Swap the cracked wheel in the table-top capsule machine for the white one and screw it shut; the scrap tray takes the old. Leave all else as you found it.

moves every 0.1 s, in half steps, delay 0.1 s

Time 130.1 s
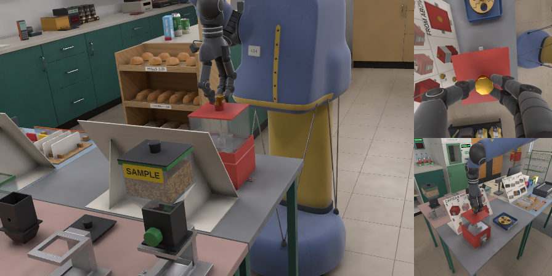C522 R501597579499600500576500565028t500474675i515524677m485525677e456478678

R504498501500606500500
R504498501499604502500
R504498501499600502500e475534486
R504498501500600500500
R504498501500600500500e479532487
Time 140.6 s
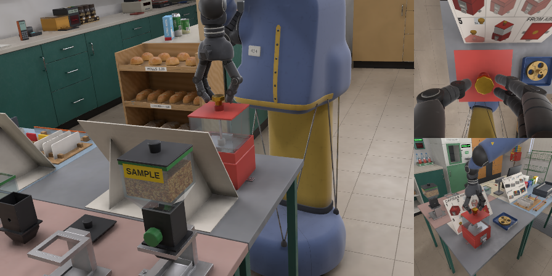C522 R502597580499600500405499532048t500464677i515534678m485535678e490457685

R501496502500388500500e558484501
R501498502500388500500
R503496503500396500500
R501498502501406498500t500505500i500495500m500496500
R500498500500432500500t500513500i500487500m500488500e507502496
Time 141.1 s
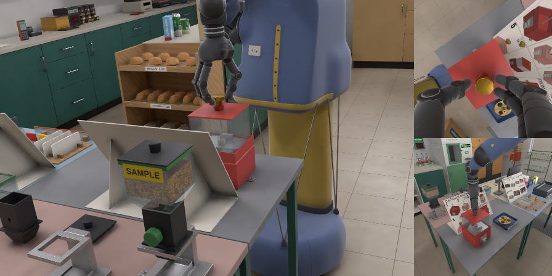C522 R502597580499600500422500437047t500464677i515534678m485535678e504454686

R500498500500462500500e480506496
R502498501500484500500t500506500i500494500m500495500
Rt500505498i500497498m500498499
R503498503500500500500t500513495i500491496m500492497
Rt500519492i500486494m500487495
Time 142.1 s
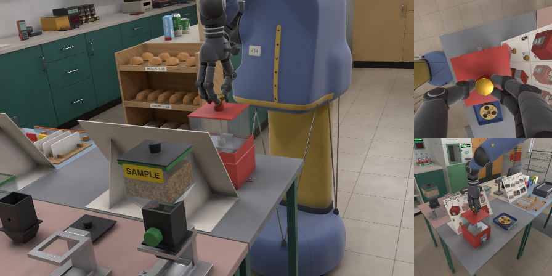C522 R502597580500600500422500437028t500475676i515525678m485526678e489457685

R502496499499610502500
R502498501499612502500
R502498501500612500500
R502498501500612500500
R502498501500610500500
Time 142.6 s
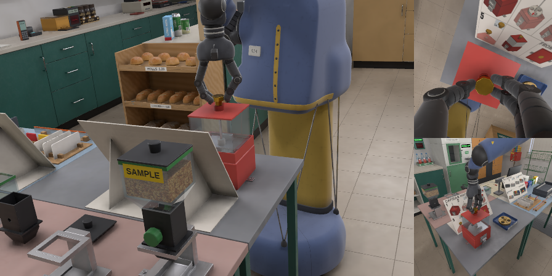C522 R502597579500600500405500532028t500475676i515525678m485526678e473464683

R502498501500608500500t500522491i500483494m500484495
R501498502500608500500
R503498503500608500500e463532483
R503498503500606500500
R503498503502606501500
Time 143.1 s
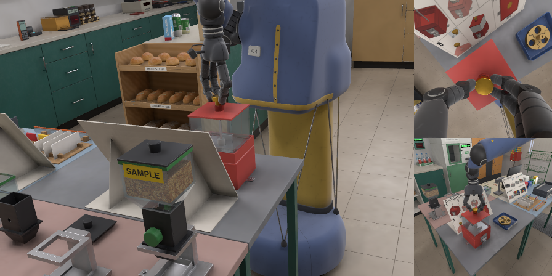C522 R501597579500600500475500597028t500474676i515525678m485526678e461472680

R504498501502608501500
R504498501500606500500e470536483
R506498502499604502500
R506498502500602500500
R504498501500600500500
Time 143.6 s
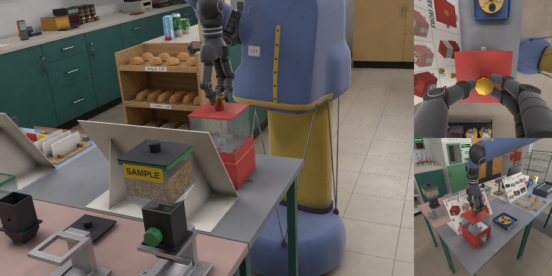C522 R501597579499600500566500575028t500474676i515524678m485526677e452482677

R504498501500602500500e475534484
R506498500500594500500e487522488
R506498500500578500500e494512492
R506498500500560500500
R506498500500554500500
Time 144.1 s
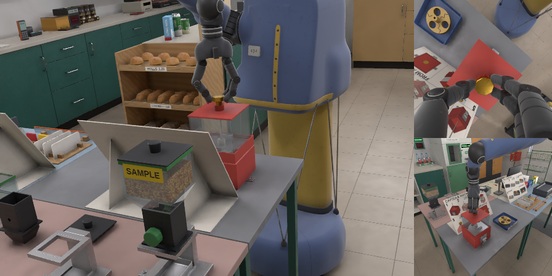C522 R501597580500600500600500503028t500474676i515525678m485526678e448487675

R504498499500552500500e498510493
R504498499500552500500e513490500
R507498498499552502500e511490499
R505498497500552500500
R504498499500548500500
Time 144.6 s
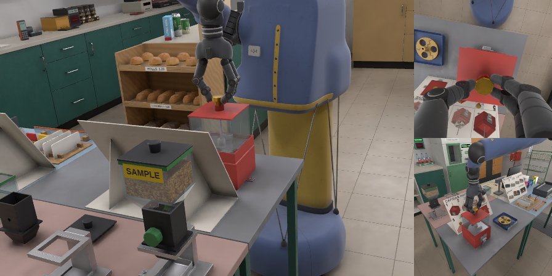C522 R501597580499600500590501456028t500474676i515524678m485526677e447487674

R502498501500500500500
hold
hold
hold
hold
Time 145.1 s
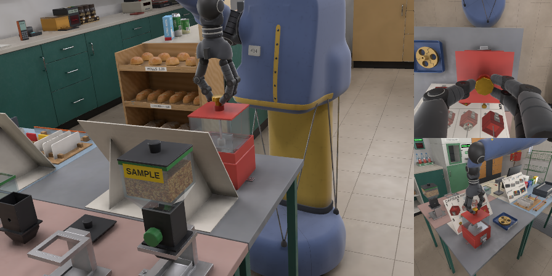C522 R501597580500600500587500451028t500475676i515525678m485526678e447488674

hold
Rt500510497i500492498m500492498
Rt500499500i500500501m500500501
Rt500498500i500502500m500502500
Rt500498500i500503500m500503500
R502494501t500497499i500503499m500504499
R504486501t500491500i500509500m500509500
R504474501499498502500t500483500i500518499m500517500
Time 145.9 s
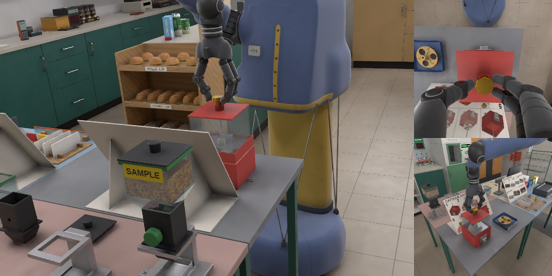C522 R501596580500600500588500452040t500469676i515531678m485532678e447487675

R505462504497496503500t500496500i500504500m500503500
R505452510490488505500t500493500i500506500m500506500e506466529
R505450518483480509500t500488500i500511500m500511500
R507456527477472514500t500479500i500521500m500521500
R506464529472466517500t500482500i500518500
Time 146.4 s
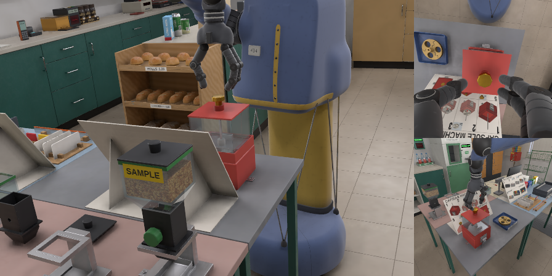C522 R501585583494599488593502464079t500448677i515550678m485550678e447478684

R507470531467462519500m500510500
R506474535465460519500m500504500e472472575
R508474536465460519500
R508474536467460519500
R507476533465458519500
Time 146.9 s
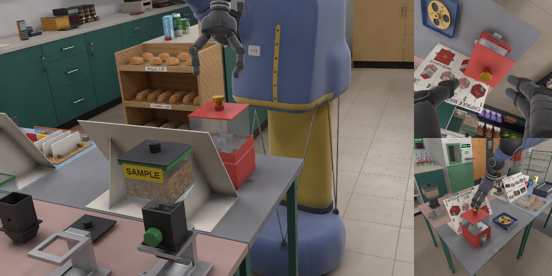C522 R502578591487589456599514497099t500438677i515560678m485560678e441470704

R505476533465458519500
R504478530470464518500e454508566
R505482526475470514500e461510555
R507488519483478509500e465514540
R503492511488488507500
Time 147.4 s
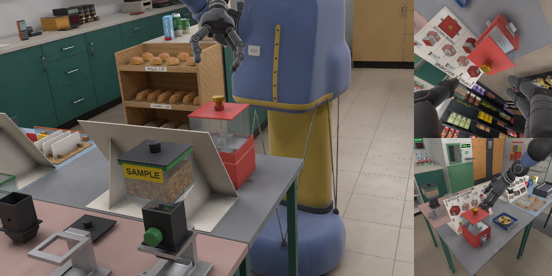C522 R503573598492573432593530521099t500438677i515560678m485560678e431471719

R503496505495494503500
hold
hold
hold
hold
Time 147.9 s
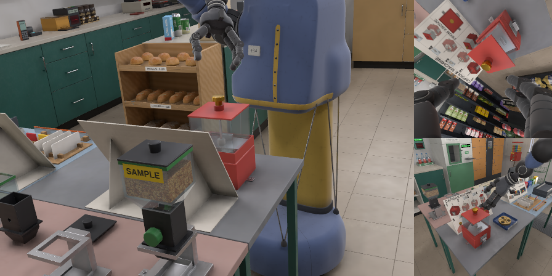C522 R503573598493571430592532523099t500438677i515560678m485560678e429472720

hold
hold
hold
hold
hold
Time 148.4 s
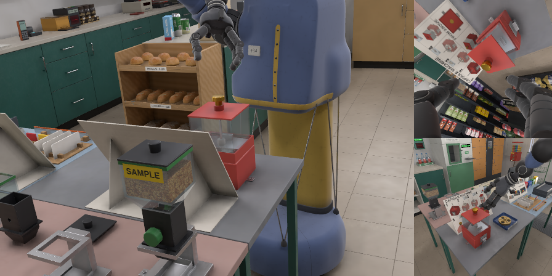C522 R503573598493571430592532523099t500438677i515560678m485560678e429472720

done
